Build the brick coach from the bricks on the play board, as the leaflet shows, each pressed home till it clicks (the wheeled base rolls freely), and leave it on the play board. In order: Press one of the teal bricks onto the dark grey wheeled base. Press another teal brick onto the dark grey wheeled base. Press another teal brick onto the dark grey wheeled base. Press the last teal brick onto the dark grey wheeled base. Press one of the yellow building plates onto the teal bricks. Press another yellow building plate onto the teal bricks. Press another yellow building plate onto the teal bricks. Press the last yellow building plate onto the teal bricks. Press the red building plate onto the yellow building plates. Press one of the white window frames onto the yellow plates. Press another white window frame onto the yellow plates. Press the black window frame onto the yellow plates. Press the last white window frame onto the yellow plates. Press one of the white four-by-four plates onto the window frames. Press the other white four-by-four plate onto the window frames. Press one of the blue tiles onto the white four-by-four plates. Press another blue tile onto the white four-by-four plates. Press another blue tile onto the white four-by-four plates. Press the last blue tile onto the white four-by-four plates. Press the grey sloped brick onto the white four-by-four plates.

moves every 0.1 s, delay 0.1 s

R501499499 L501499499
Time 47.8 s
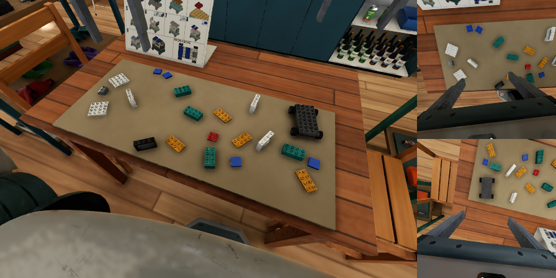C557 R586553369500600500404500527128e619499291 L444563363500600500596500473128e371510322

B498495500
B492484500
B485470501
L504496495 B482464501
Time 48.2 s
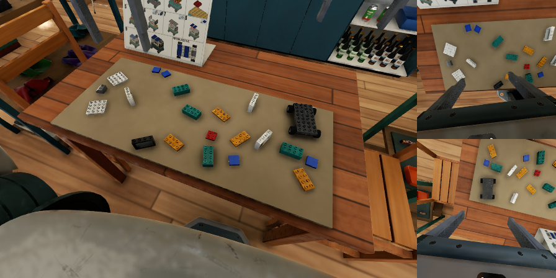C557 R587553369501600499404501527128e621498290 L444563362500600499596499473128e372510321

R504498494 B484467500
B490480500
hold
hold
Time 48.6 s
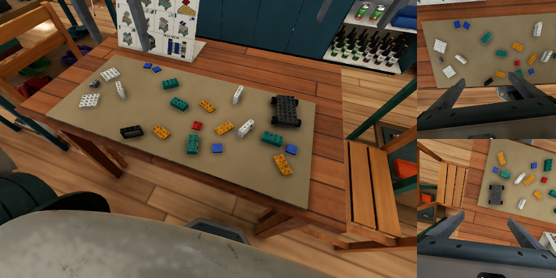C556 R586553370499600500404499528128e618499293 L443562363499600500596501473128e369510323

hold
hold
hold
hold
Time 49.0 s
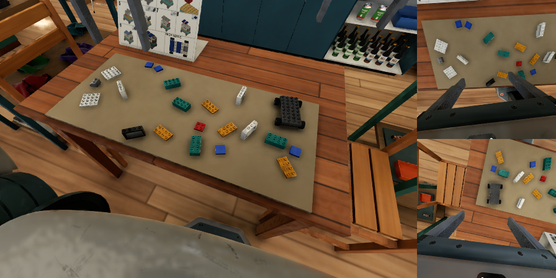C557 R586553369500600500404500527128e619498291 L444563363500600500596500473128e371510322

hold
hold
hold
hold
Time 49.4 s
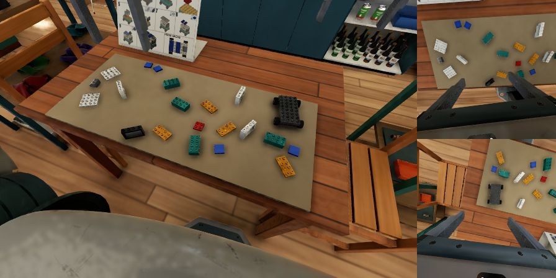C557 R586553369500600500404500527128e619499291 L444563363500600500596500473128e371510322

hold
R493504495500499500461 L503505503500498500477
R483511490501499500460 L505514508500495500460
R464523482501498500460 L510530518500491500460
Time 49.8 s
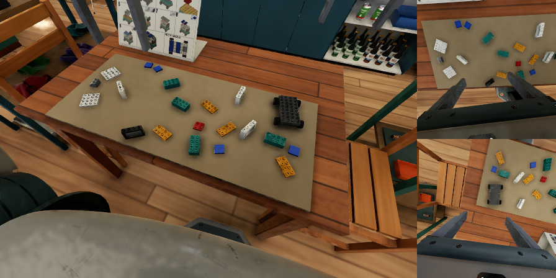C557 R584554368500600500404500527087e619499291 L444564364500600500597500474093e371511323

R448533475500496500462 L514544526501487500489
R435541468500495500500e494506509 L518554532501484500500e520514524
R428545465500495501500e489505513 L519560535501482500500e523516526
R425546463500495501500e483505517 L520562537501481500500e526517528
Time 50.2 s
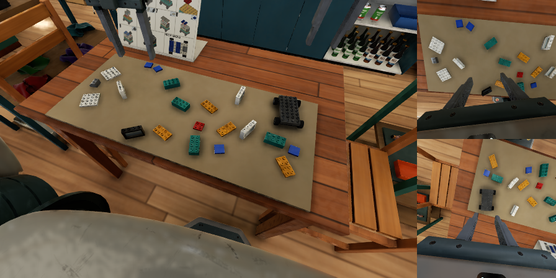C557 R566566360501600501403501523049e619500293 L449580373500600500600500490082e377515329

R424546462500495501500e477507522 L520563537501480500500e528519529
R424547462500494501500e471508526 L520563538501480500500e531522529
R424548462499494501500e464510529 L520563537501480499500e532524529
R424548462499494501500 L520559537501481499500e533525528
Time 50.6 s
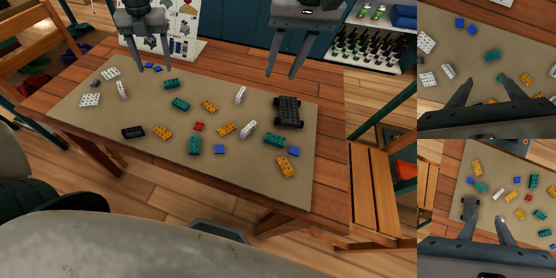C557 R541582348501600501401501517049e610501300 L455600385500600499599501512082e386521339

R424547462499495501500 L519552535501482500500e533522525
R424547462500495501500 L516539528501486500500
R424547462500495501500 L512527520501489500500
R424547462500495501500 L507514511
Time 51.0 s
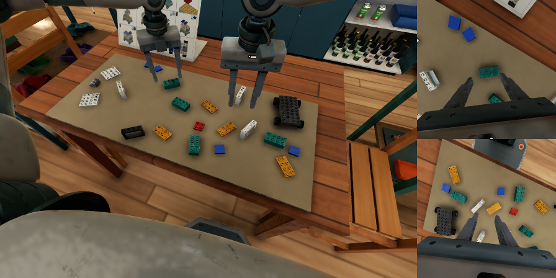C557 R517597337501600500401501511049e593505310 L461615395500600499596501529082e395527345

R425546462500495501500e432521528 L503506505
R432543466500495501500e434521523
R442539470500495501500
R460529479
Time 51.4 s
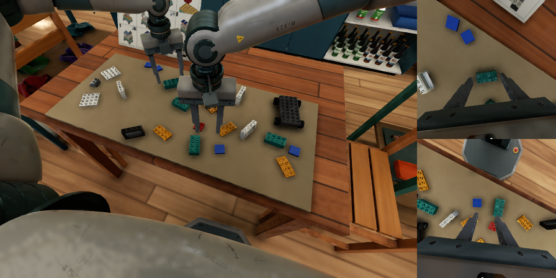C557 R494612326501600500400501506049e572511318 L462617397500600500595500532082e397528346

R477520487
R491510494
hold
R500501499
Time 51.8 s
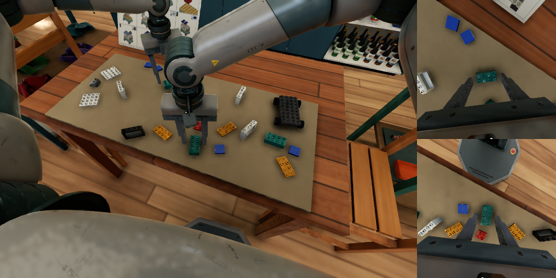C557 R488617323500600500400500504049e565514320 L462617397500600500595500532082e397528346

R500500499
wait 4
R501498498 L501497498
hold
hold
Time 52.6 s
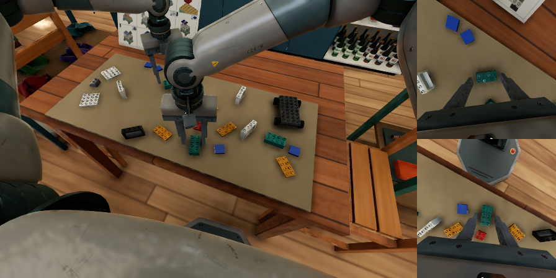C557 R488617323500600500400500504049e565514320 L462617397500600500595500532082e396528346

R501499498
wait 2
R501509499
R501517500
R501519499
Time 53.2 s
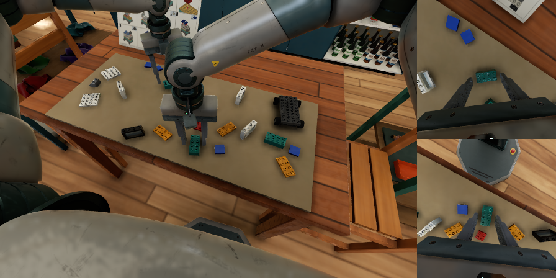C557 R488618323500600500400500504049e565516321 L462617397500600500595500532082e396528346

R500513500
hold
R500502499501500500460
R501500499500500500460
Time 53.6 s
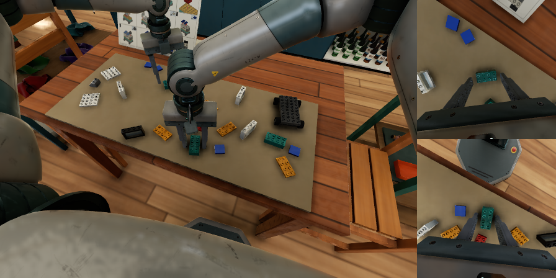C557 R488622323500600500400500504049e565518321 L462617397500600500595500532082e396528346

R501499499500500500460
R501499499500500500490
R500499499500500500490
R500499499500500500490
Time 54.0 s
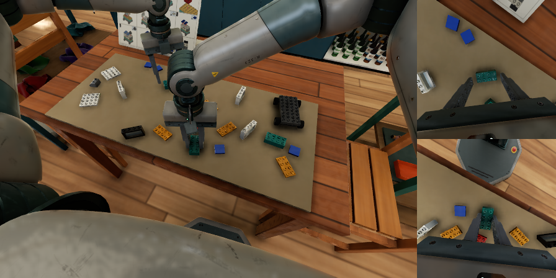C557 R488623323500600500400500504030e565518321 L462617397500600500595500532082e396528346

R500498499
R501495499
R502490499
R510481501
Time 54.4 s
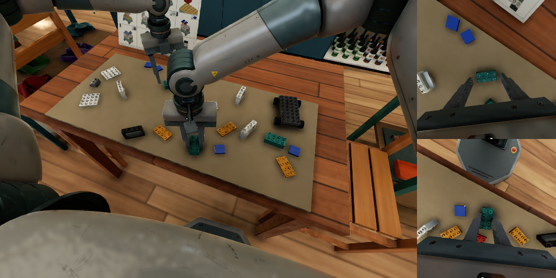C557 R488622323500600500400500504030e565518321 L462617397500600500595500532082e396528346

R521473505501501500500
R542467511500502500500e545478487
R562464517500503500500
R577466521500504500500
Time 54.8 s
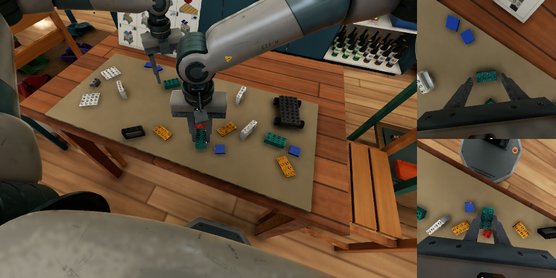C557 R499612326500600500400500506030e577511318 L462617397500600500595500532082e397528346

R585470524500504500500
R588479524500504500500e578497470
R588488525500504500500e573502468
R589494525500504499500e567508468
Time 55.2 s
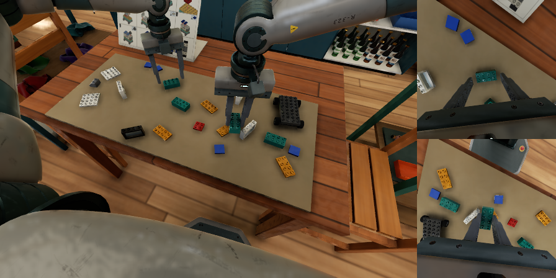C557 R522605333499600500400499509030e596509311 L462617397500600500595500532082e396528346

R589498525500504499500e562511467
R589500525500504499500e558513466
R587503524500504499500e552515467
R580510522500504499500e543518472
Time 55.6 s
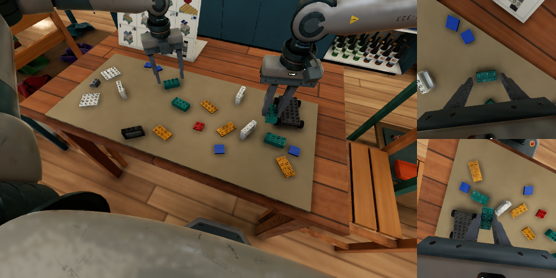C557 R554605342499600500401499514030e622512297 L461617397500600500595500532082e396528346

R568517519501503499500e533520479
R548520513501502499500
R528517507
R513511502
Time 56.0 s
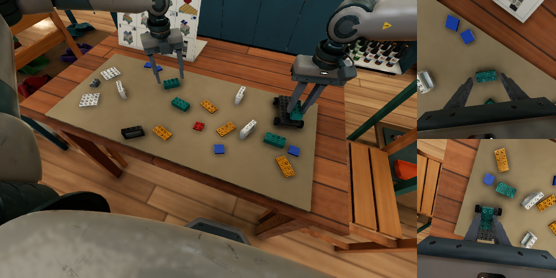C557 R572610348499600500401499517030e631518291 L461617397500600500595500532082e396528346

hold
R501501499
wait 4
R499499499
hold
hold
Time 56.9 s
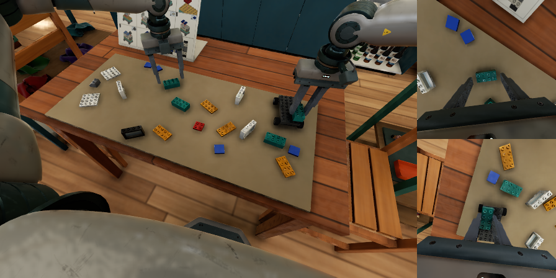C557 R573612348500600500401500517030e631519291 L461617397500600500595500532082e396528346

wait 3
R499502499500501500500
R499504500
R499506500
R500506500
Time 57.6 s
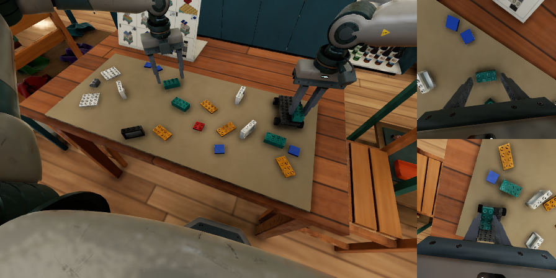C557 R573613348500600500402500518030e631519291 L461617397500600500595500532082e396528346

R500508499
R500510499
R500514499
R500517499
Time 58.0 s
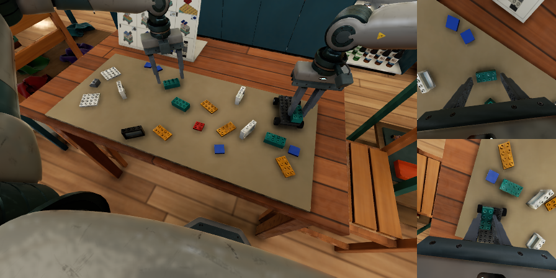C557 R573614349501600500402501518030e631520292 L461617397500600500595500532082e396528346

hold
hold
R501509498 L501500500
R500503497
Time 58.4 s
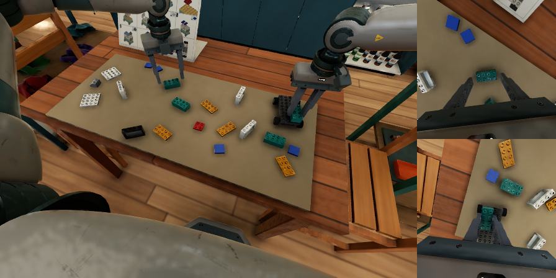C557 R573614349501600501402500518030e631521293 L462617397500600500595500532082e396528347

R500502497
hold
hold
hold
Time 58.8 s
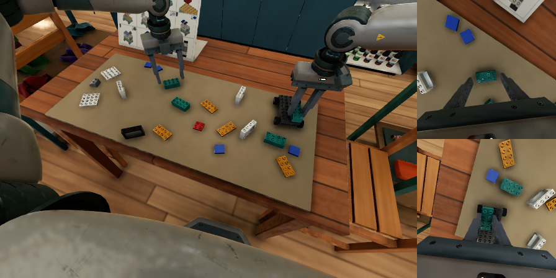C557 R573614349501600501402500518030e631520292 L462617397500600500595500532082e396528346

hold
hold
hold
R500499498
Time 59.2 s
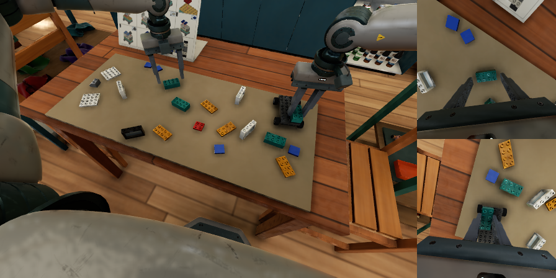C557 R573614348501600501402500518030e631520292 L461617397500600500595500532082e396528346

R500497498
hold
hold
R501499499
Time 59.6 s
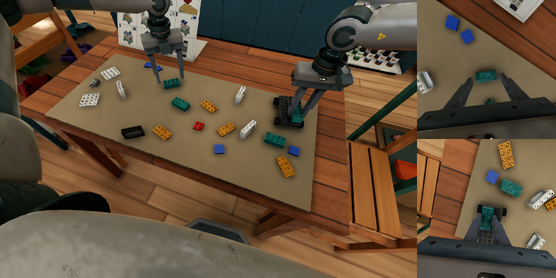C557 R573614348500600500402500518030e631520291 L461617396500600500595500532082e396528346

R501502499
R501507499e497503504
R500511499
R500513499
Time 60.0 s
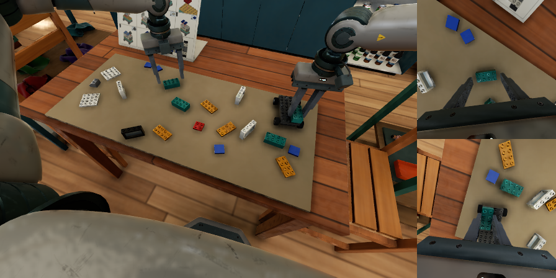C557 R573615348500600501402500518030e631520292 L461617397500600500595500532082e396528346

R500516499
R500517499
R500513499
R500507498
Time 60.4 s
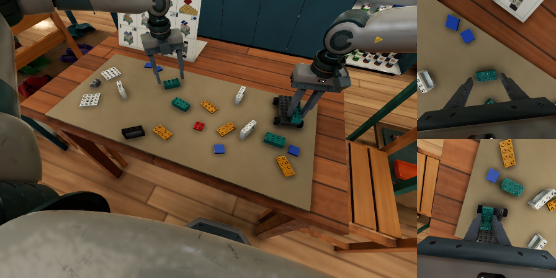C557 R573615349500600501402500518030e631521293 L462617397500600500595500532082e396528347

R500501497
R500500497
hold
hold
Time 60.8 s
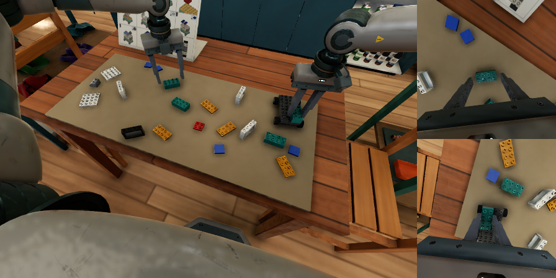C557 R573615348500600501402500518030e631521292 L462617397500600500595500532082e396528346

hold
hold
hold
hold
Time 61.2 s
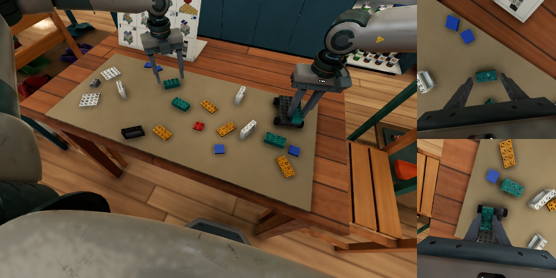C557 R573615348500600501402500518030e631521292 L461617397500600500595500532082e396528346

hold
R500500499499500501510 L500509500
L499518500
R500500499 L499520500
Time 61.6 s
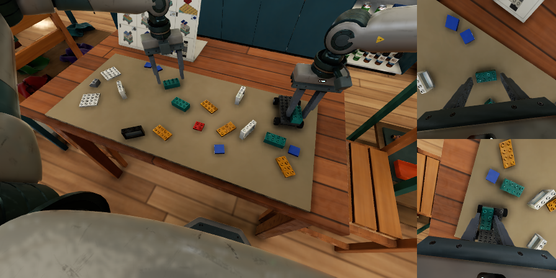C557 R573615348500600501402500518040e631521292 L461618397500600500595500532082e396528346

R500497499 L500514500
R500492499 L500506500
R500485499 L500502499501500500460
R502475497500501500500 L500500499501500500460
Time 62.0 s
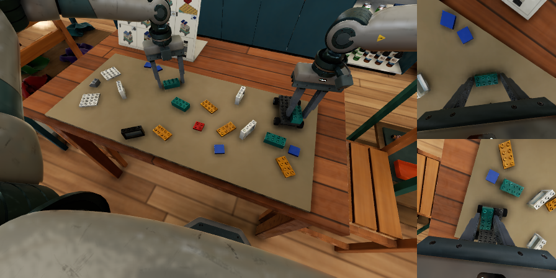C557 R573614348499600500402499518040e631520291 L461623397500600500595500532082e396531347

R505466494500504500500e502481490 L500499499500500500460
R517467483500513500500
R531472470500524500504 L500498499500500500500
R547484455500536500500 L500496499
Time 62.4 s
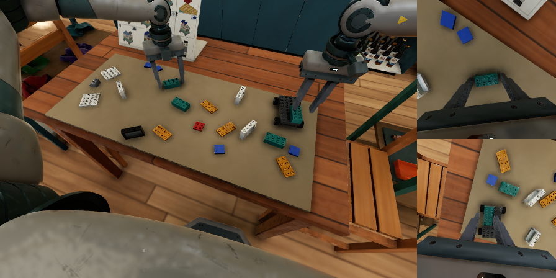C557 R577604344500600500404500529045e635514285 L461623397500600500595500532080e396531347

R558492445500545500505e543496437 L501492498501500500460
R563497440500549500500e544501429 L503486498500501500490
R561499441499548500500e540505429 L507481496500504500490
R550500451499539500500 L521477490500512500490
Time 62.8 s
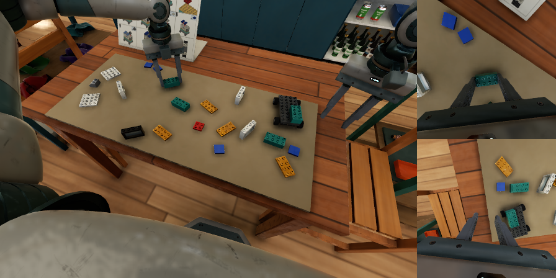C557 R596602327500600501431499572050e649513263 L462620397500600500595500531062e396530347

R536500464499529500500 L537475483500521500500e522485507
R521500479499517500500 L556474474500531500500e533484511
L568474468500539500500e544484514
L576476464500544500500e551486515
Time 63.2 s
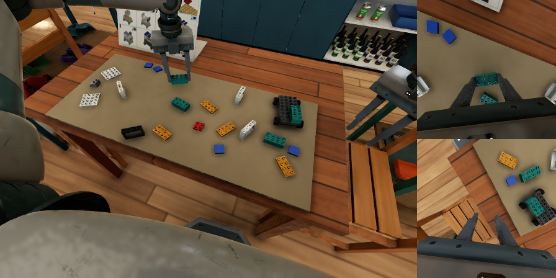C557 R605602318499600501451499587050e654516252 L474613392500600500600500508062e401526348

L579479463500546500500e556489515
L580486462500546500500e561495515
L580492462500546500500e564498513
L580497462500546500500e567502511
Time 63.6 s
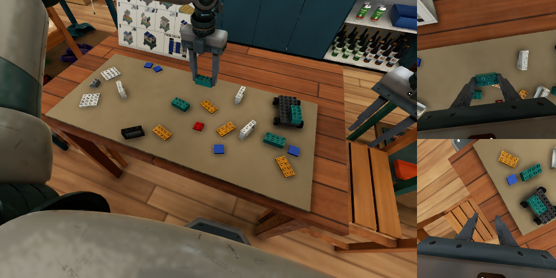C557 R605602318500600500452500588050e655516251 L502607379499600501588501452062e423522354

L580499463500546499500e571505509
L580501463499546499500e573508506
L580502463499546499500e574509502
L580503462500546499500
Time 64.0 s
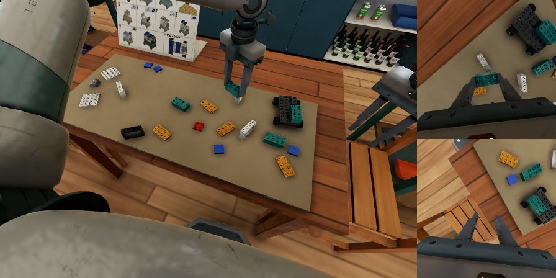C557 R605602318500600500452500588050e654516251 L528607367499600500553500415062e445523356

L579503462500546499500
L577503463501545499500
L572502466500542499500e572513486
L559502472500534499500
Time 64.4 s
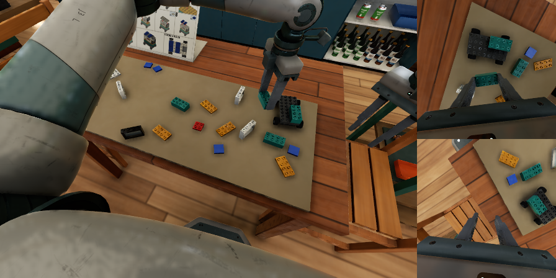C557 R605602318500600500452500588050e654516251 L553608355499600500505500400062e469527353

L542501479500525499500
L524500488501515499500
L510499494
hold
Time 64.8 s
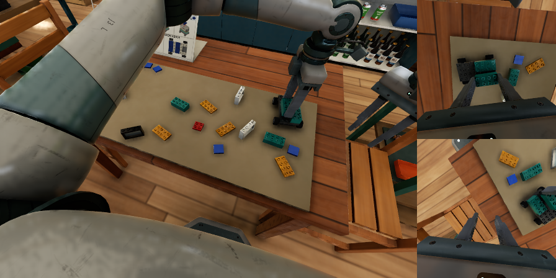C557 R605602318500600500452500588050e654516251 L564608350500600500483500401062e480528350

hold
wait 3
L498499500
L497499500
hold
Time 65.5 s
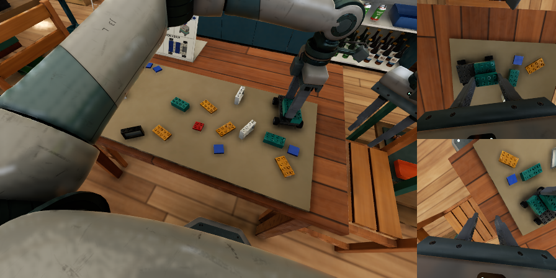C557 R605602318499600500452500588050e654516251 L564608350500600500482500402062e480528350

hold
hold
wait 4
L499502500
L499504500
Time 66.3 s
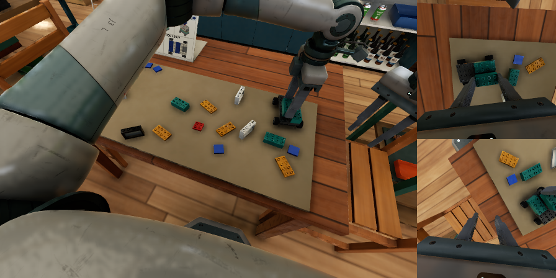C557 R605602318499600500452500588050e654516251 L564609350500600500482500402062e479528350

L499509499
L499511499
L499511499
L499508500
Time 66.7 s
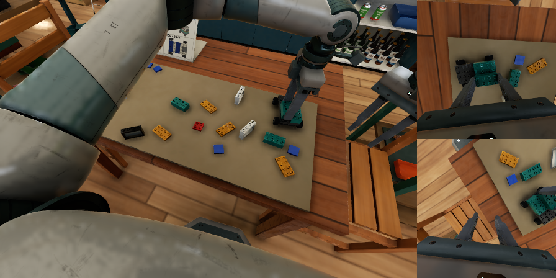C557 R605602318499600500452500588050e654516251 L564612350500600500482500402062e480530350

L500505500
L500503499
hold
L500500499
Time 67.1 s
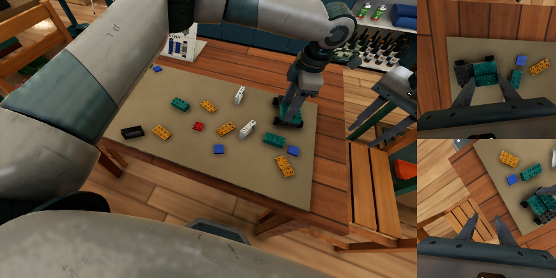C557 R605602318499600500452500588050e654516251 L564614350500600500482500402062e480532351

L500501499
L500502499
L499506499
L499510499
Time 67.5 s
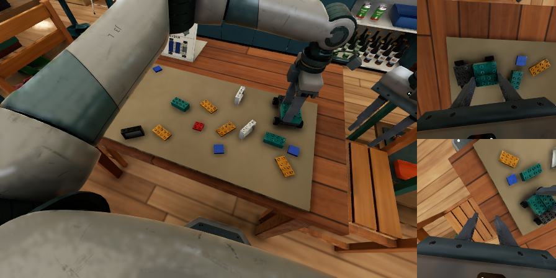C557 R605602318500600500452500588050e654516251 L564614350500600500482500402062e480532351

L499514499
L499516499
L499516499
hold
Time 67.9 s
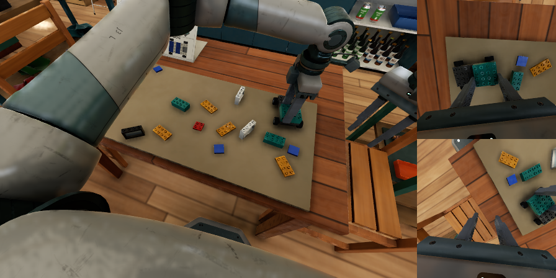C557 R605602318500600500452500588050e655516252 L565615351500600501482501402062e481533351

L499507499e502501499
L499501499
L499500499
hold
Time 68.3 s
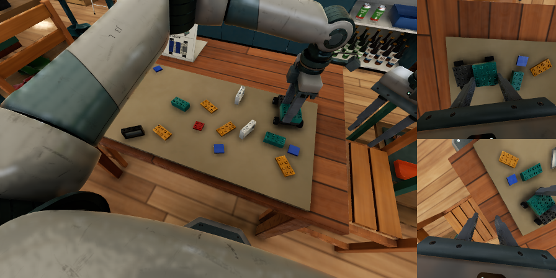C557 R605602318499600500452500588050e654516251 L565615351500600501482501402062e481532351

hold
hold
hold
hold
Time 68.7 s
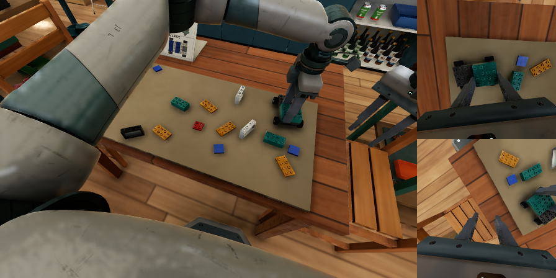C557 R605602318499600500452500588050e654516251 L564615350500600501483501402062e480532350

hold
L499500499499501500510
hold
L499499499
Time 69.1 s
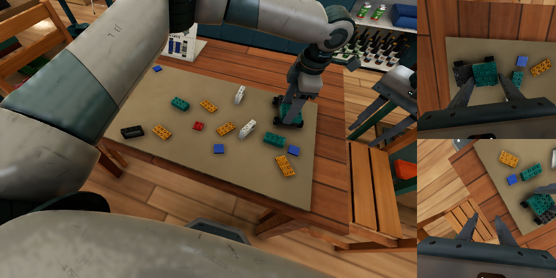C557 R605602318499600500452500588050e654516251 L564615350500600500482500402072e480532350

L499497500500500500500
L498491500
L497483500
L491473501
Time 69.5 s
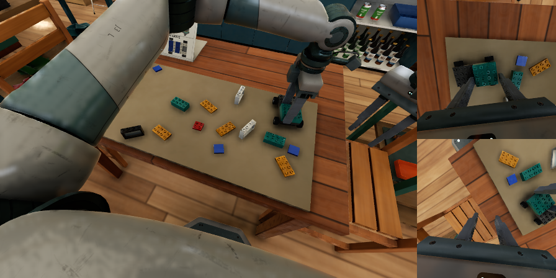C557 R605602318499600500452500588050e654516251 L564613350500600500482500402072e480531350

R498499499500501499500 L481466503500502500500
R490498501500504499500 L463470506500505500500
R479498503500510500500 L446479509500507500485e449486512
R460498507500519500500 L433489512500509500500e436491514
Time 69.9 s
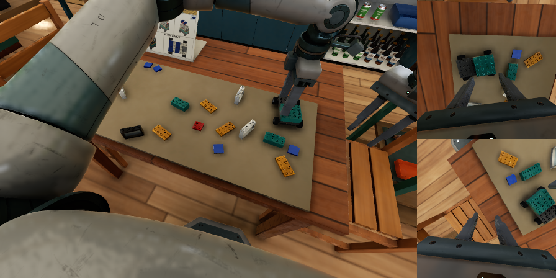C557 R602602318500600500455500589050e653515253 L555604352500600500478500402072e470526353

R443499510500529500500 L426495514500509500471e431493512
R430506513500536500500 L423499514500510500500
R422514514500540500500e455483567 L422500514500510500500
R419523514500542500500e448487571 L422500513500510500500
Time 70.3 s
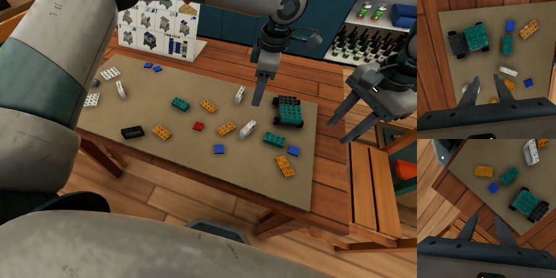C557 R583604322500600500489500599050e643509269 L532603357501600501468501405043e447524356

R419529514501541500500e443492571 L423499513499510501500
R426531512501538501500e444500565 L423499513499510501500
R437529510501533501500e450505554 L423500514499510501500
R456522506501523501500 L423506514500510501500
